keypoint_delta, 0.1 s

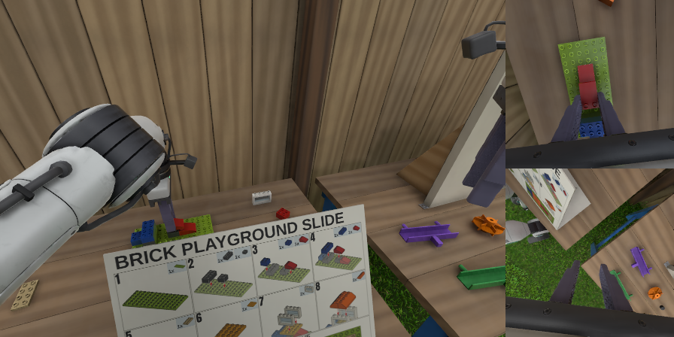R 347 229 287, 0 100 0, 50 0 86, 38. L -232 499 474, 0 100 0, 27 0 -96, 30. Base. Camera 552, 0 56 83, 100 0 0

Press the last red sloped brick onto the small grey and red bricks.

R500500500 L499504500497500510503500490
